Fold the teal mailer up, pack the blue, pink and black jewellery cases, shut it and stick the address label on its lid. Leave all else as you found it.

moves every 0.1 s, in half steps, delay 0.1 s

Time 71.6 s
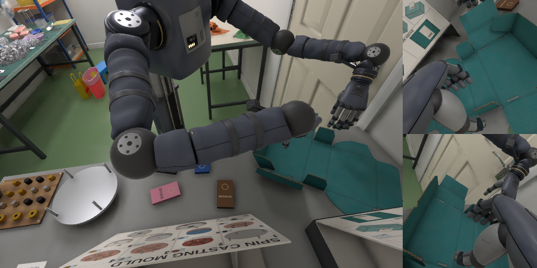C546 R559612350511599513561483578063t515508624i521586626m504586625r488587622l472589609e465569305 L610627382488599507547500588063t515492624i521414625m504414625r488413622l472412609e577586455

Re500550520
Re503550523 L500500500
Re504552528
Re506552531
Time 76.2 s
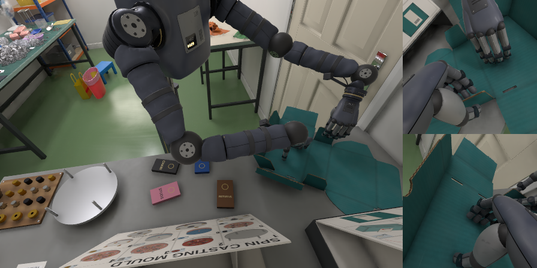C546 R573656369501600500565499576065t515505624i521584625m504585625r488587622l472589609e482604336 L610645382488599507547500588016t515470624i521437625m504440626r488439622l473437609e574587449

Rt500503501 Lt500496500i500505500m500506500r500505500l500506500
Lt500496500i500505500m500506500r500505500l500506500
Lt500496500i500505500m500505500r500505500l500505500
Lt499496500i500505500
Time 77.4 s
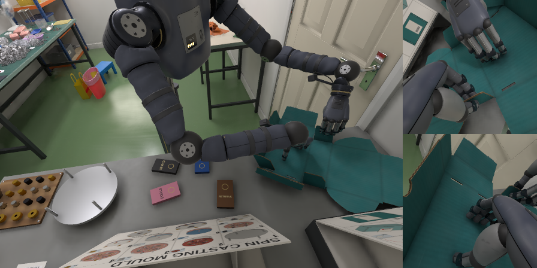C546 R573656368501600500565499576065t516505624i522584625m504585625r488587622l472589609e482604336 L608644383510599495548500588000t515462624i520449624m504448626r487447622l472451610e570600466

L481502512482498471500
L481504512482500471500
L480508510483500472500
L479510512483500472500
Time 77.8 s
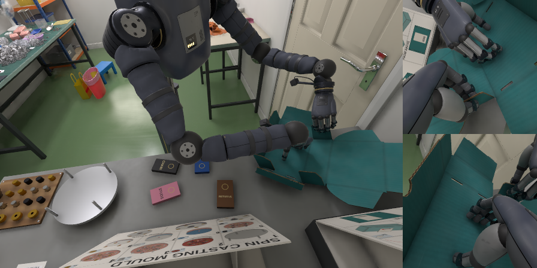C546 R573656369501600500565499576065t516505624i522584625m504585625r488587622l472589609e482604336 L604644385533593481548501588000t515462624i521449624m504448626r488448623l472451610e563607480

L479512512488500479500
L480514510494498489500
L481518508496494498500
L481520505497492505500
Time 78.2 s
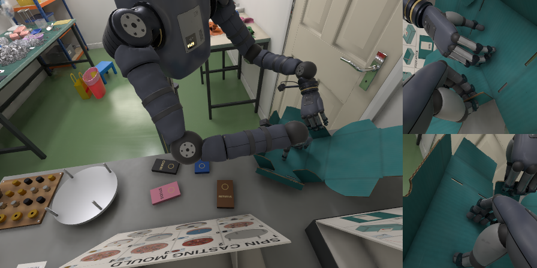C546 R573656369501600500565499576065t516505624i522584625m504585625r488587622l472589609e482604336 L600644387547584472548502588000t514462624i521449624m504448626r488448622l472451610e556612489

L481522505497490510500t506482493
L482524504500488513500
L482526504501486514500
L486530501502486516500t509481493i499505498m500506497r501506497
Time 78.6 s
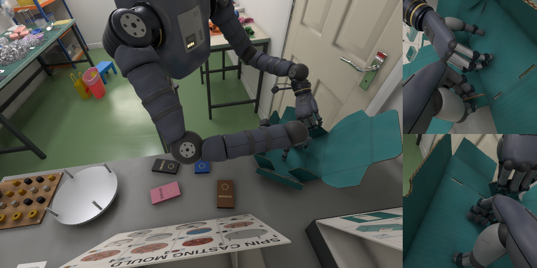C546 R573656369501600500565499576065t515505624i521584625m504586625r488587622l472589609e482604336 L595646388546584473541507591000t512463624i521451624m504449625r488447623l472451610e551614492

L487534500501486517500
L488536501502488516500t510481493l503502499
L495534504504492515500
Rt500502500 L501530504r500505498l508504498
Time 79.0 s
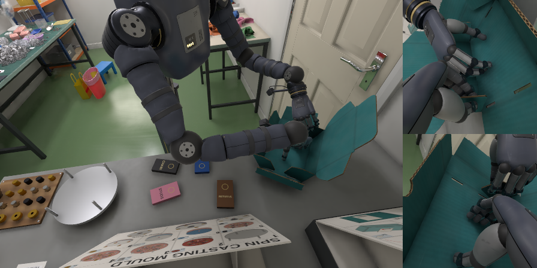C546 R573656369501600500565499576065t515506624i521585625m504586625r488587622l472589609e482604336 L592648388542587475533511594000t512463624i520450624m503449625r488447622l468449610e548616491

Ll510503498
Lt504481493i500506497r500503498l506502499
hold
Ll505500499
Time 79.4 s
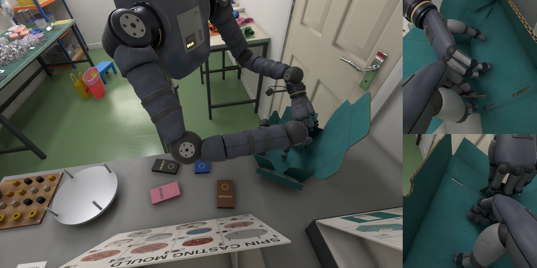C546 R573656368501600500565499576065t515506624i521585625m504586625r488587622l472589609e482604336 L591648388541588475532512594000t513463624i520450624m503449625r487447622l467449609e547617491

L504530505t506475489i499509496m501508496r501504498l507502499
L502534506t508465481i499515492m502511494r501505498
L502540506t508465481i499516492m502512494
L501544507t508465481l507502499
R495532497 L501548507
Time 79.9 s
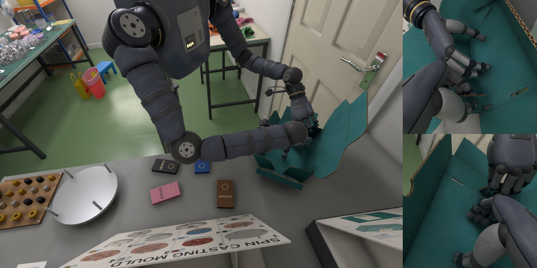C546 R573656368501600500565499576065t515506624i521585625m504586625r488587622l472589609e482604336 L591649388541588475532512594000t512461623i521450624m506449625r487446622l465448609e547617491

R495520497 L502552509
R493506495 L500556510
R495488497 L503556510
R493462498503502500500 L507536505
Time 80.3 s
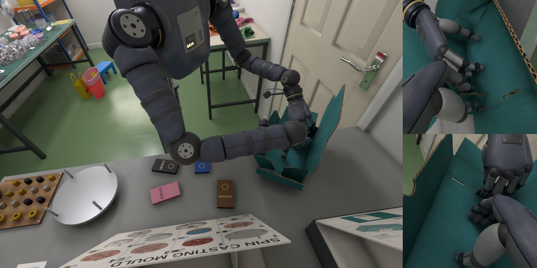C546 R572656368501600500565500576063t514508624i520587625m504586625r488587622l472589609e481604335 L589653388541588475532512594000t513460623i522449624m509449626r488447621l467446609e545618492

R489428496503508498500i501500500 L506538508
R483410491505514496500i500501500
R475410484505520496500
R467424475505526496500 L505538506505498503500
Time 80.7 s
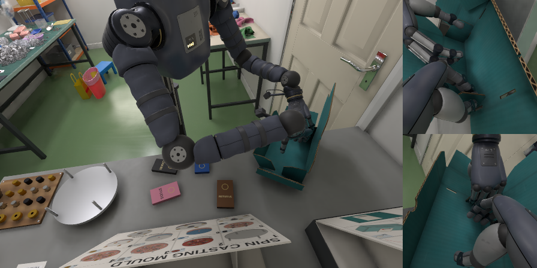C546 R568641367503600502569497572063t515508624i521586625m504586625r488587622l472589609e476602330 L589653388540588475531513594000t513460623i522449624m509449626r488447621l469446609e545617492

R460448462505530496500
R459468454503532498500
R459480451503534498500
R458486449502536499500
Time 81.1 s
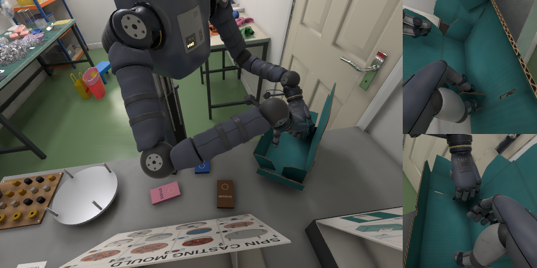C546 R559628360507600503583492554063t515508624i521586625m504586625r488587622l472589609e463600323 L589653388540588475531512594000t512460623i522449624m509449626r488447621l469446610e545618492

R457490448502536499500
R458490446502534499500
R458492446502534499500
R457496445502536496500
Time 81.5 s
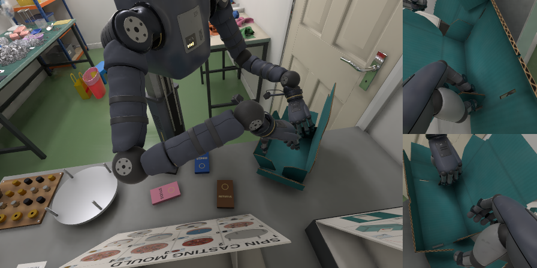C546 R549624349510599502595489530063t515508624i521586625m504586625r488587622l472589609e447598319 L590653388540588475531512594000t512460623i522449624m509449626r488447621l469446609e545618492

R456500440502536496500
R454502437500534497500
R454504435499534496500
R456510440499534493500
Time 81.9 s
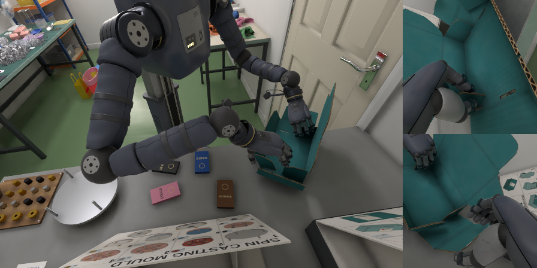C546 R538623336514599500599486503063t515508624i521586625m504586625r488587622l472589609e430593318 L590653388540588475531512594000t512460623i522449624m509449626r488447621l469446609e545618492

R462526461499532488500
R469546483498530484500
R479564509495526481500
R487566523495522481500
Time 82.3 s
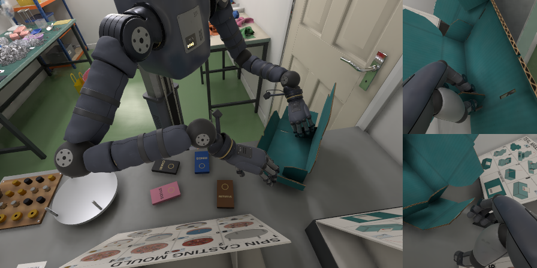C546 R528628327523597495595476478063t515508624i521586625m504586625r488587622l472589609e415592324 L590653388540588475531512594000t512460623i521449624m509449626r488447621l469446609e545618492

R495540516496512488500
hold
hold
hold
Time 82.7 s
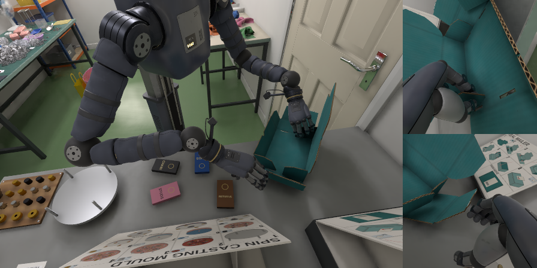C546 R526636330532594490589466470063t515508624i521586625m504586625r488587622l472589609e409601337 L590653388540588475531512594000t512460623i521449624m509449626r488447621l469446610e545617492

hold
R507504499
R509504498
hold
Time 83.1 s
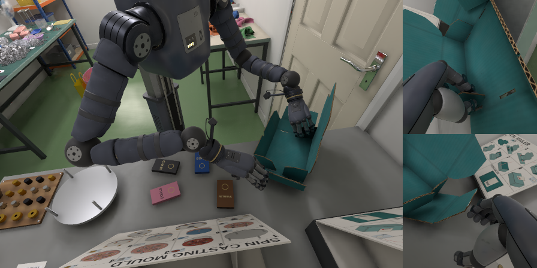C546 R526636330532594490589467470063t515508624i521586625m504586625r488587622l472589609e409601336 L590653388540588475531512594000t512460623i521449624m509449626r488447621l470446609e545618492

hold
R506508498t500499500m500501500
R509532493t500491500i500509500m500509500r500509500l500508497 L503540508
R513552490500498500500t500488500i500512500m500512500r500512500l500510496 L502544506
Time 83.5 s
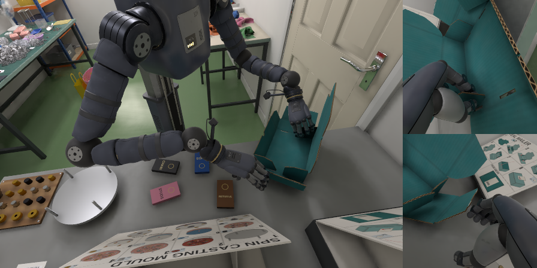C546 R527637330532594490589467470064t515508624i521586625m504586625r488587622l472589609e410601337 L590653388540588475531512594000t512460623i521449624m509449626r488447621l470446609e545618492

R518548504501498502500
R522530518m500505500
R526510530500504503500e524528522
R528496539500506503500e527532527
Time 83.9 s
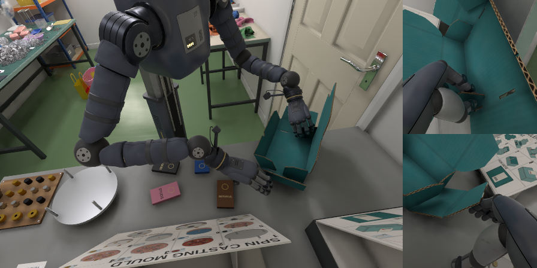C546 R529646331531594490590467471087t515496624i521598626m504597625r488599622l472598606e413606340 L590653388540588475530512594000t512460622i521449624m509449626r488447621l470446609e545618492

R528490542499508498500
R526490540497510492500
R526490540497512490500
R527492545496512488500
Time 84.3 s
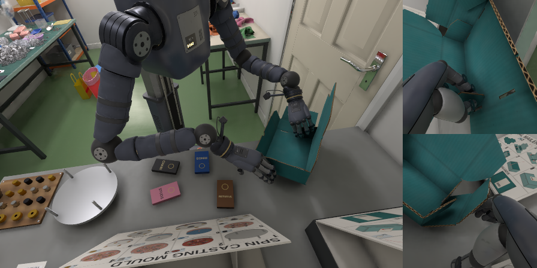C546 R534643339533594487587465465087t515495624i519598626m504598625r488599622l472598605e418614349 L590653388541588475530512594000t512460622i521449624m509449626r488447621l470447609e545617492

R531494549494512492500 L502542506
R534496550495510497500
R537500547496508501500i504503499 L495540504
R533504543495508504500i504503499
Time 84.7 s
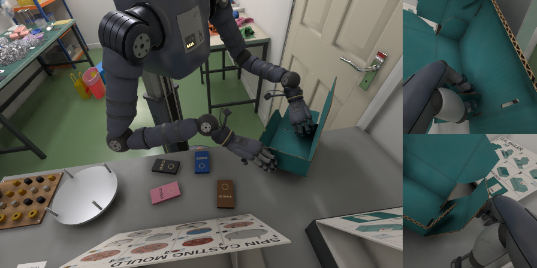C546 R538641347540590482579456457087t515495624i517596626m504598625r488599622l472598605e421621367 L591654389541588476529512595000t512461623i521448625m508450625r488451620l473450608e545617492

R533510543497508505500i507503499
R534514544496506508500i508502500e540516538
R531514534495502509500i509501500e531510514
R524516522i509498501e524508504
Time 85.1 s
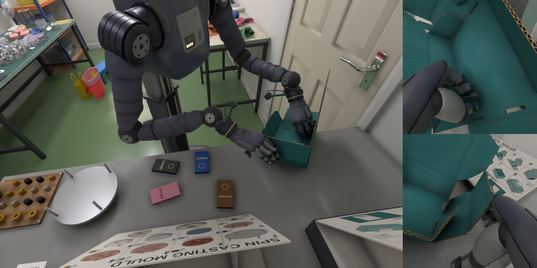C546 R542639353541588478573454450089t515495624i517601624m504598625r488599622l472598605e426624378 L592654390542588477529511595000t514466624i521451623m507455623r488451620l473450608e545617493

Ri508497501e521506501
Ri508497502
Ri508496502
R515518509
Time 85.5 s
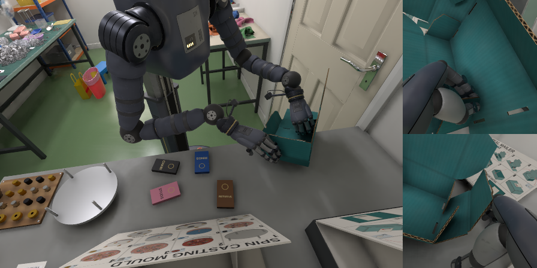C546 R543639354542588477572453449089t515495624i518601624m504598625r488599622l472598605e426624378 L593655390542588477529511595000t515467625i521453623m506456622r488451620l473450608e545617493

R510516503i509495502
R508514497i509495502
R505510494i509494502
R501506492
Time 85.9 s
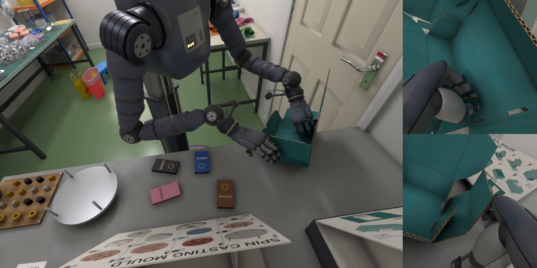C546 R542639352541588477573454450089t515495624i521600625m504598625r488599622l472598605e426624377 L593655390541588477529511595000t515467624i521453623m507456622r488451620l473450608e545617493

R497504490
R492504481498494507500 L481530489
R488502474501490507500i502498500
R485500468501490507500i500500499
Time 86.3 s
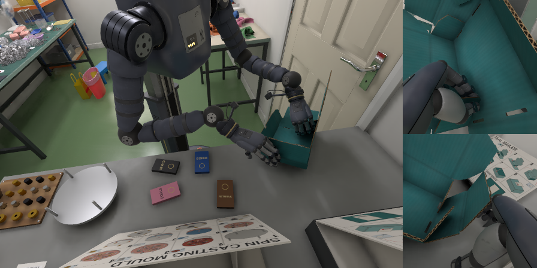C546 R541639350538590477575456451086t515495624i527595627m504598625r488599622l472598605e425623373 L592655390541588477529511595000t515466624i521452623m507456622r488451620l473450608e545617492

R486500465501490507500i499502499
R485500468501490504500i498503499
R487500470501490504500i498503499 L493528501
R485502468502488506500i496502499
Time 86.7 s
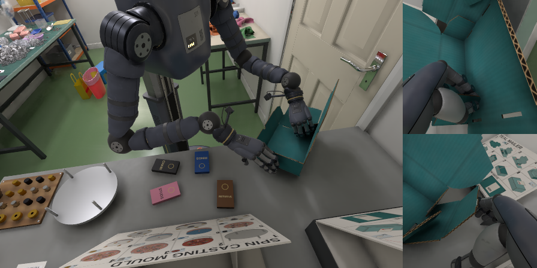C546 R537639343536591481580459457086t515495624i526595626m504598625r488599622l472598605e421620362 L591655389540589477530511595000t515464624i521451624m507453623r488451620l473450608e545618492

R484500464504488505500i496502500
R480500458504488505500e473456427
R477502454502486506500e472444423
R477500452502486506500
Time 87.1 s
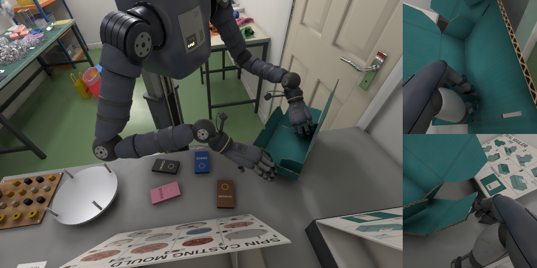C546 R533639336534593485585463464088t515495624i522598625m504598625r488599622l472598605e416612348 L591655389540588476530512595000t515464624i521450624m507453624r488451620l473450608e545618492

R480498455504486505500
R488500471504492505500
hold
hold
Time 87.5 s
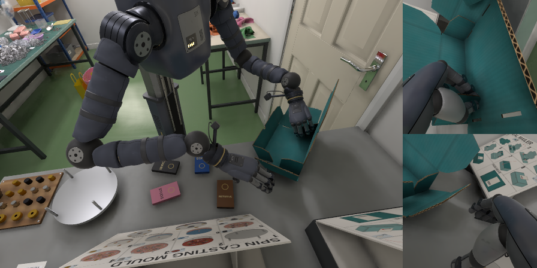C546 R528638328532594490590467471088t515495624i521598626m504598625r488599622l472598605e411600334 L591655389540589477530512595000t515464624i521450624m507453624r488451620l473450608e545617492

hold
R502502499
hold
R500502497
hold
R500502497
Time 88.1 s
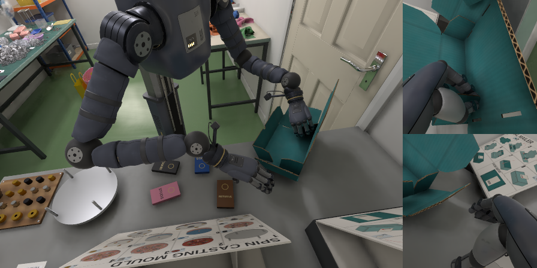C546 R528638328532594490590467471088t515495624i521598626m504598625r488599622l472598605e411600334 L591655389540589476530512595000t515464624i521450624m507453624r488451620l473450608e545617492

hold
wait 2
R501464507498500494500t500510500i500492500m500491500r500493500l500493503
R499428518497500490500t500513500i500488500m500487500r500489500l500490504
R500418523496500488500t500513500i500489500m500488500r500489500l500490503
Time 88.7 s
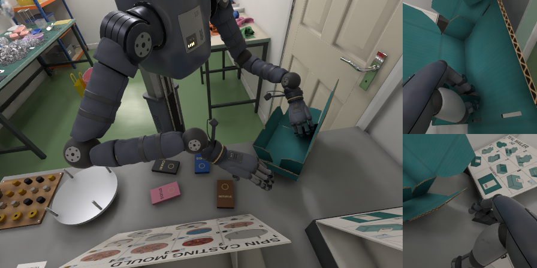C546 R528632329535593489589464471079t515500624i521594626m504594625r488595622l472595607e410599334 L591655389540589477530512595000t515464624i521450624m507453624r488451620l473450608e545617492

R504422522496500488500t500511500i500489500m500489500r500489500l501489501
R527442525496500488500t500505500i500496500m500495500r500496500l500495500
R552468528495502487500t500504500i500496500m500496500r500495500l500496500
R571494529496502485500m500499500r500496500
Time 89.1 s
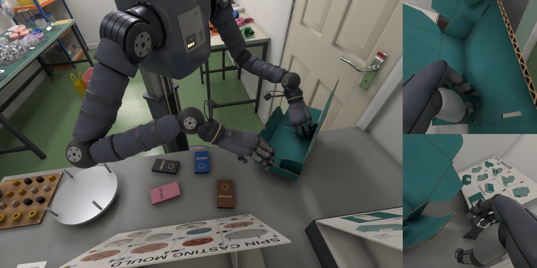C546 R532617335543589486585454473055t515512624i521583626m504581625r488584622l472583609e411600335 L591655389540588477530512595000t515464624i521450624m507453624r488451620l473450608e545617492

R579512527497500487500t501511499i500494499m500497500
R581520526496498488500t500503500i500498500m500499500
R577522524496500488500t500511499i500494500m500496500
R565528512497500487500t499495500i500501500m500501500
